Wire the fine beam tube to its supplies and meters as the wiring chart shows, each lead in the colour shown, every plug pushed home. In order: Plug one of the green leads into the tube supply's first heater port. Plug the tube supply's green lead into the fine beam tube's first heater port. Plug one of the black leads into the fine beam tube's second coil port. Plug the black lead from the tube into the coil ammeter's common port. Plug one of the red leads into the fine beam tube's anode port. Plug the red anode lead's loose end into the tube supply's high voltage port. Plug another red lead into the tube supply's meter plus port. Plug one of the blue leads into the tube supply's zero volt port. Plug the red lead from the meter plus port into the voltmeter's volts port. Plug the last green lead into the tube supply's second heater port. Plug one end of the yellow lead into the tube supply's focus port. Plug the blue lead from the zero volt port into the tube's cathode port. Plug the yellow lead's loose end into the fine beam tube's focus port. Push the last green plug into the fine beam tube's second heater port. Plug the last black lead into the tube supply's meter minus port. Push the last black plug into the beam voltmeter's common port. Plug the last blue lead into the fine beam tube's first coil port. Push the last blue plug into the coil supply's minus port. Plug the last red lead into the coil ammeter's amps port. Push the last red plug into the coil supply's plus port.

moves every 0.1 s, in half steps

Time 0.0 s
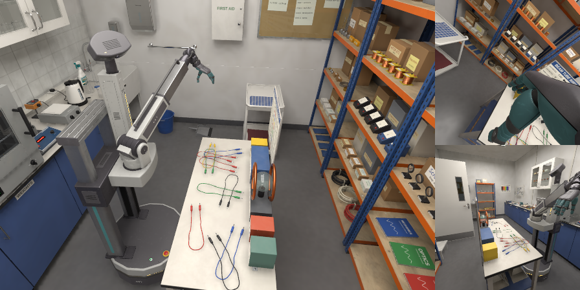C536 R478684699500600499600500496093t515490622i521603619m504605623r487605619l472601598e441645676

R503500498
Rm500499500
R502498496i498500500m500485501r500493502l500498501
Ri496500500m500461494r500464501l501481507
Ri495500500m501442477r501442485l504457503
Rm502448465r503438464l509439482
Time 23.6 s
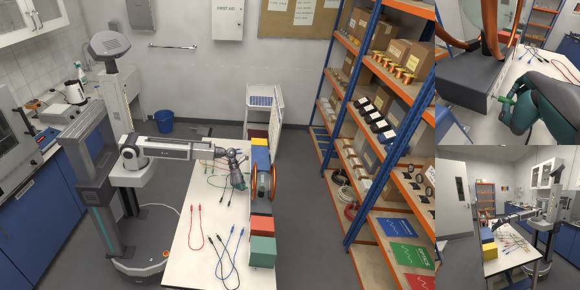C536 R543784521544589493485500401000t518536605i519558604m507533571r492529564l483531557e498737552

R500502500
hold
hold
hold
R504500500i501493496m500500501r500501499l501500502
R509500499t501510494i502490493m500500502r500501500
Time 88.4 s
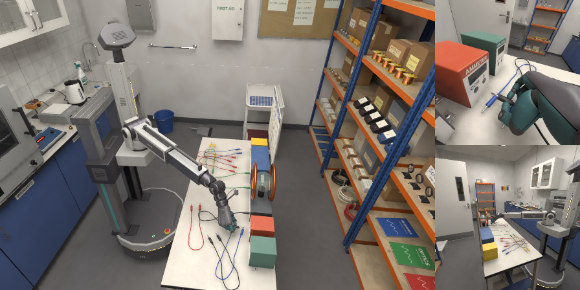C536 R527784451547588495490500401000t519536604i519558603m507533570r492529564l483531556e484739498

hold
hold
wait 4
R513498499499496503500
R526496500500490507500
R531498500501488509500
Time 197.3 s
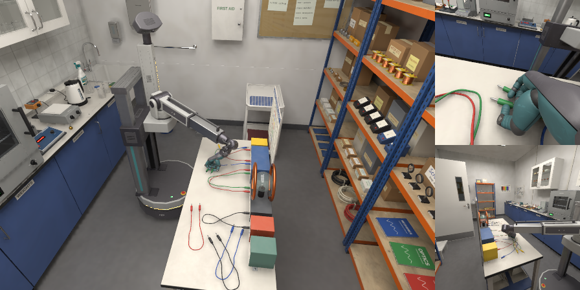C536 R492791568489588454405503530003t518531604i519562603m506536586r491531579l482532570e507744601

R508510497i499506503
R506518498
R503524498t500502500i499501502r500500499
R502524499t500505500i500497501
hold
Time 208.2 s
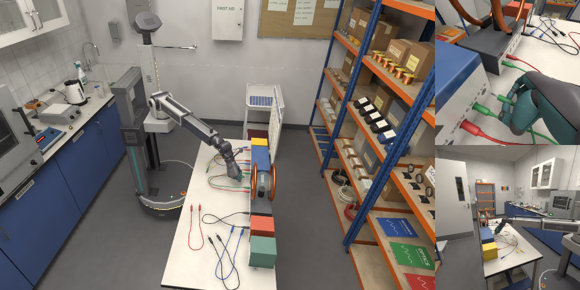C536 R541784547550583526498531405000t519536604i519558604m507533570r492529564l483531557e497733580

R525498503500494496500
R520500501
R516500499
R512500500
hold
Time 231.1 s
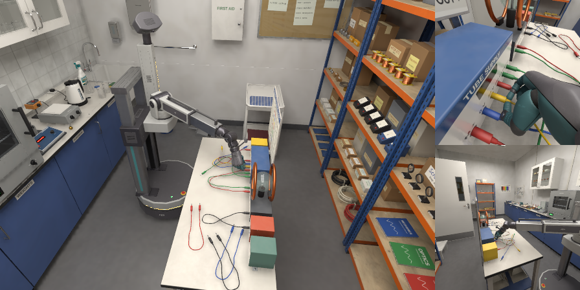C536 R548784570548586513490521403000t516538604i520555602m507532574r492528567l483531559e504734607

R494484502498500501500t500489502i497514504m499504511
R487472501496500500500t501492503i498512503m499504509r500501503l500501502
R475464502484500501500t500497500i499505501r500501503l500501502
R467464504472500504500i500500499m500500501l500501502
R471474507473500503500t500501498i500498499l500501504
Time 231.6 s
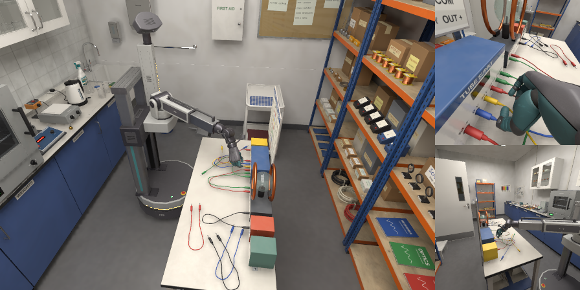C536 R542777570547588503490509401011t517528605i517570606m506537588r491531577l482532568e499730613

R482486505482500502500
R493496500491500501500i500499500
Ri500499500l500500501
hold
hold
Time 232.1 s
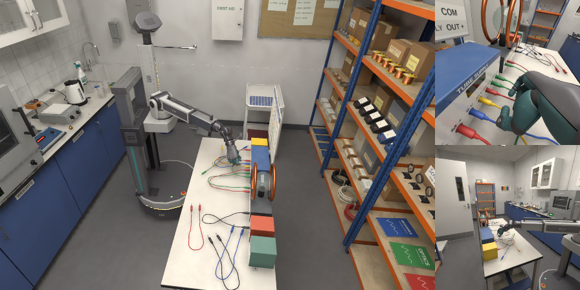C536 R540775570547588496490500400009t517528604i518568605m506536587r491531579l482532570e497731616

R502500518500496500500
R506500539499488503500
R510500567499480503500
R514500588499474503500
R515500602500468504500
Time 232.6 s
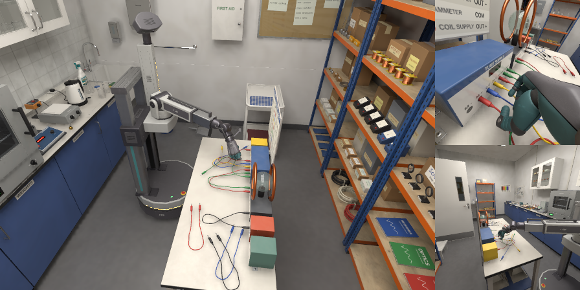C536 R542775587545589503507499400009t517528604i518568605m506536587r491531579l482532570e495730626

R517502608500466504500
R516502611500466504500
R516502611500466504500
R517502608500466504500
R516506603501468502500
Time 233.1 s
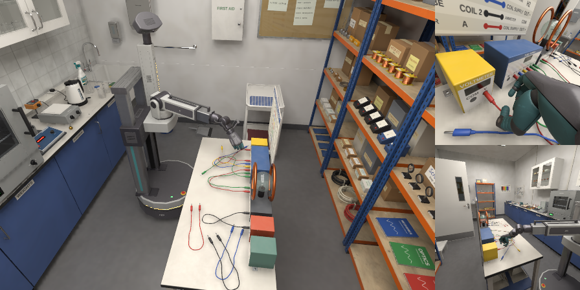C536 R546776618538591515537500407009t517528604i518568605m506536587r491531579l482532570e492730645

R516516587501478502500
R511524569501488502500
R509524547
R506518527
R504510514
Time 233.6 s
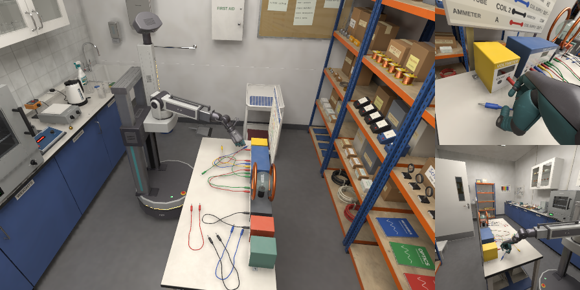C536 R548781632536591518545500410009t517528604i518568605m506536587r491531579l482532570e492734656

R502502503500498500500
hold
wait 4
R502502499
hold
hold
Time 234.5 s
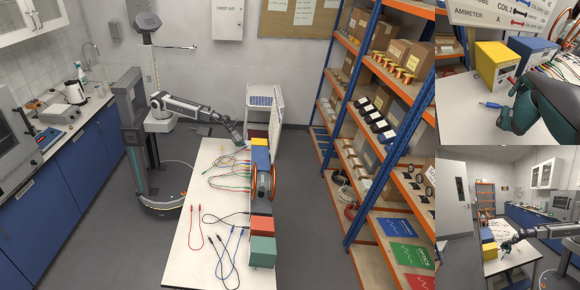C536 R548781632536591518545500411009t517528604i518568605m506536587r491531579l482532570e492734656

hold
R511512502503498498500t500501500
R521526508507496496500t500503499i500497499m500500499r500500498l501500499
R528536511508494495500t500501500i500499500m500501500r500500499l501500500
R529540512508494495500t500501500i500498500m500500499
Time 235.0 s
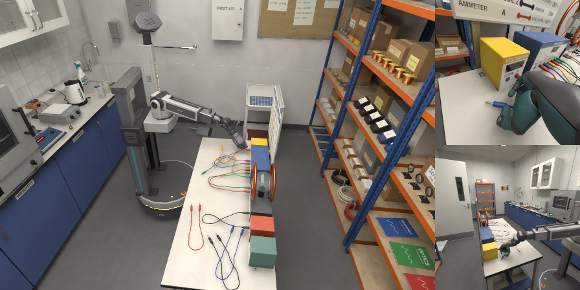C536 R552786634538590523548502412006t518530603i518566605m506536586r491532578l482532570e494738655

R520536506505496497500t501505499i501494498m500499497r500499497l501500498
R508532502503498498500t500499500i500499500m500500501r500499500l500500501
R503526501t500504499i501496498m500500499r500499498l500500499
R500522500t500498501i500502501m500501502r500500501l500500502
R500516500i499503502
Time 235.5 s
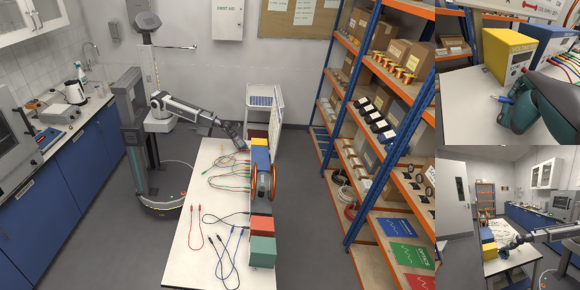C536 R554793635540588526550503413002t519533602i519562602m506536585r491531578l482532569e496745654

Rt499500502i499500502
Rt499503502i500498502
hold
R501516502t499504501i500497501
Rt498501500i499500501
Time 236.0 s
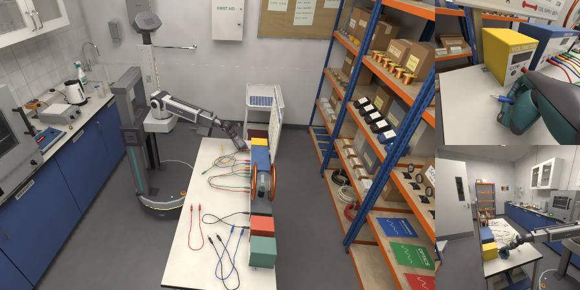C536 R554792635540588526550503413000t519534603i519559602m506536586r491531578l482532570e496745654

Rt499505498i500496499m500499498r500500497l501500498
Rt499509497i501492497m500498496r500499496l501499496
Rt500511496i502491496m500498496r500499496l502499496
Rm500498496r500499496l502499496
R503514501t499510496i501491496m500498496r500499496l502500496
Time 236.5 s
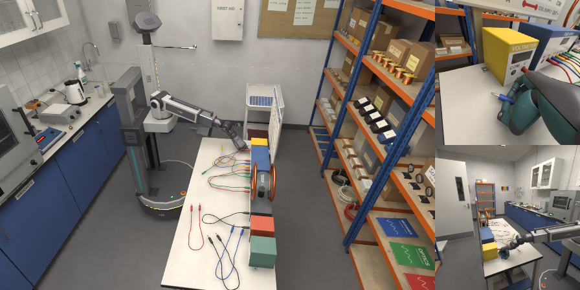C536 R554793635539588526550503413000t520536602i520558602m506534581r492530574l484531565e496745654

Rt499510496i501491496m500499496r500499496l501499496
Rt499510496m500499496r500499496l501499496
Rm500499496r500499496l500500497
Rm500499496r500499496
R504508500m500499496r500499496l500500498
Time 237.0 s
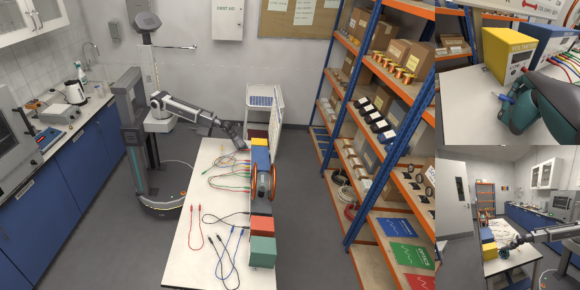C536 R554793635539588526550504413000t520537602i520558602m506532576r492529570l484530560e496745654

R504500500m500499496r500499496l500500498
R493492497
R473486496t499509495m500500497r500500496l500501499
R462466496500508500500t500506497i500493497l500501499
R466440498500520500500t500503498i500496498
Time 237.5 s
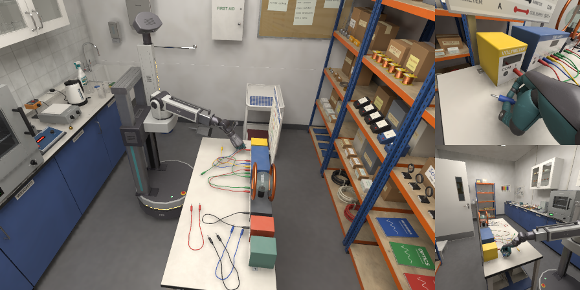C536 R548787634540588525546504411000t519537604i519559604m507532571r492528565l483531556e491741654

R478416500500524500500t500504498i500495498m500501499r500501498
R491402501500520500500t500505497i501494497r500501498
R498392501498516501500t500506496i501493496
R501390502498514501500t501507495i502492495
R503396501501512502500t501508496i502491495
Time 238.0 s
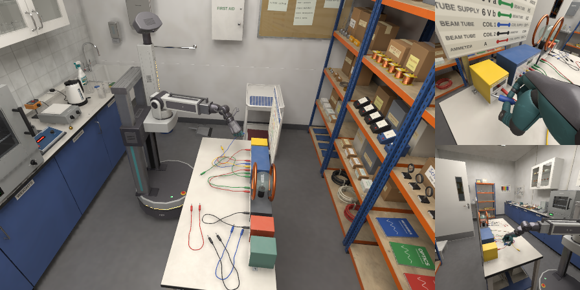C536 R546759634544588517530503405000t519537603i519559603m507533570r492529564l483531556e489719660

R503408501500510500500t501509495i502491494
R503428501500508500500
R503452501500506500500i501491495
R503474498
R502490499t501508496i501493496
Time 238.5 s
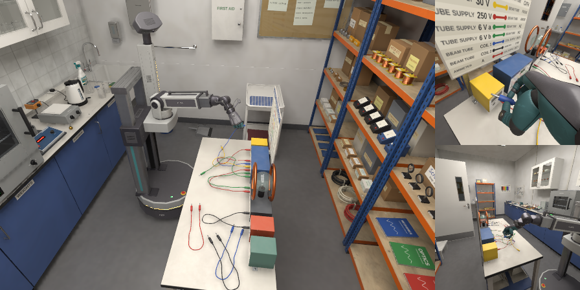C536 R546744634544588514525503403000t519537604i519558603m507533570r492529564l483531556e491705662

Rt500504498i501495498
R503500501t500503498i501496498l501500501
Rm500500501l501500502
hold
hold
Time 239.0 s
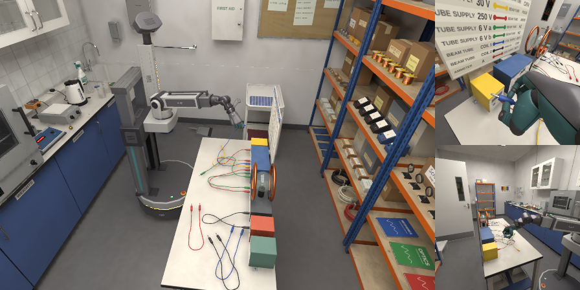C536 R546744634545588514525503403000t519536604i519559604m507533571r492529564l483531556e491705662

hold
B499494500
B496484500
B493472500
B492462500
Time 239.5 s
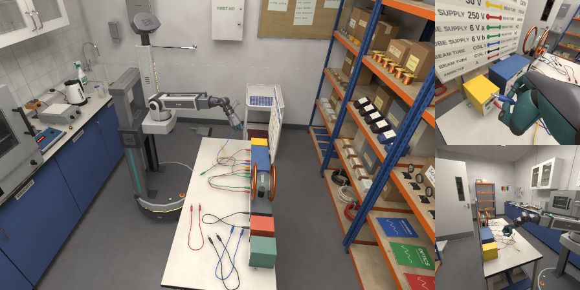C536 R544744625545588514525503403000t519536604i519559604m507533571r492529564l483531557e489705655

B490454500
B488449500
B488446500
B488445500
B488447500
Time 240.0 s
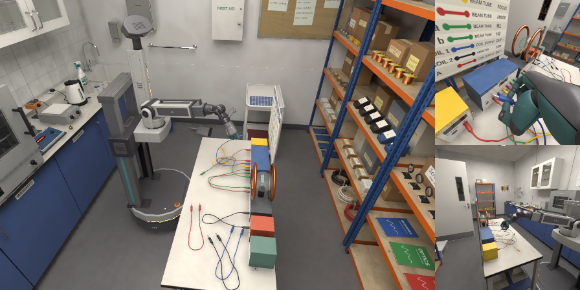C536 R536744597545588514525503403000t519536604i519559604m507533571r492529564l483531557e482705627

B489453500
B491460500
B493469500
B496480500
hold
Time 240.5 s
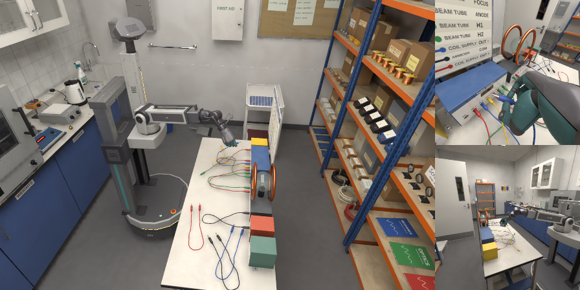C536 R531744579545588515525504403000t519536604i519559604m507533571r492529564l483531557e476705608

hold
hold
hold
hold
hold
hold
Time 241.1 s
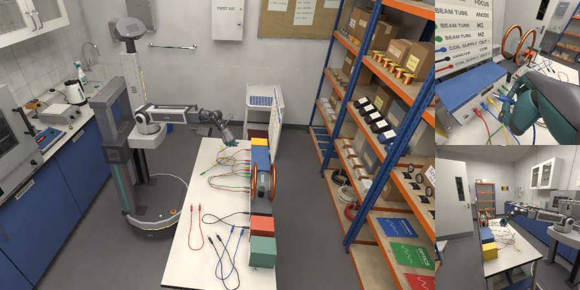C536 R531744580545588514525503403000t519536604i519559604m507533571r492529564l483531557e476705608

R499502479503504501500
R494502454504508502500t501503499i501495497m500500501
R489504419506512501500
R484504394510516501500
R483506378511518502500
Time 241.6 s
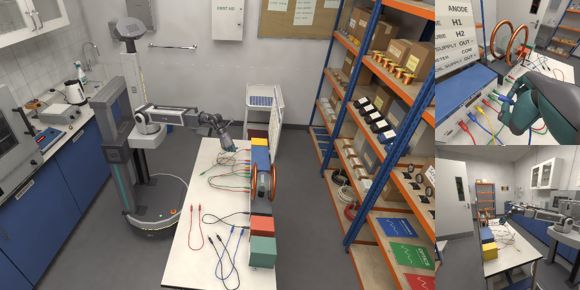C536 R529745564545588515516509402000t520536604i519559603m507533571r492529564l483531557e477704594

R484506375511518502500t500505498i501495497
R483506373510520501500t500506497i501494497m500500499
R481508374510520501500t500507496i501493496l500500501
R486522378510520501500t500508495i501492495
R492540387512518500500t500509495i501492495
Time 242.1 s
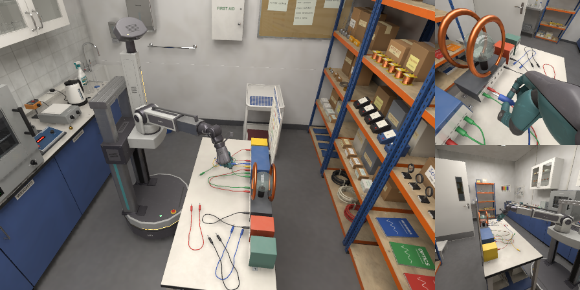C536 R524748529547586517498520402000t520536604i519558603m507533571r492529564l483531557e479704564

R502566406510514501500t500510495
R510586427509508499500
R516600447507506500500m500500499l501500500
R519604459507504500500
R523592473504502500500
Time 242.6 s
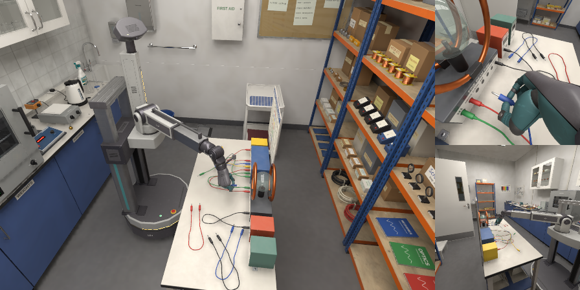C536 R527772510549584522491530405000t520536604i519558603m507532570r492529564l483531556e484722544

R525574484502502499500
R526548493
R524526497
R514510500t500508495i501493496
Rt500505497i501496498
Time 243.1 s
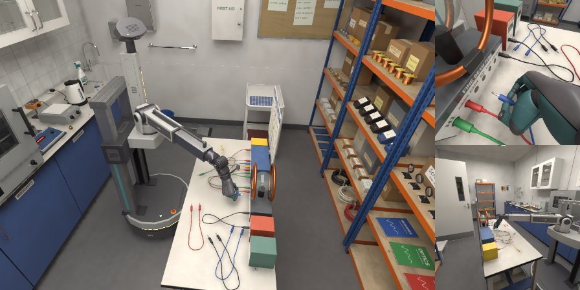C536 R532784507549584522490531405000t520536604i519558603m507532570r492529564l483531556e489733540

Rt500504498i500497499
Rm500500501l500500501
Ri501496498
Rt500504497l501500502
hold
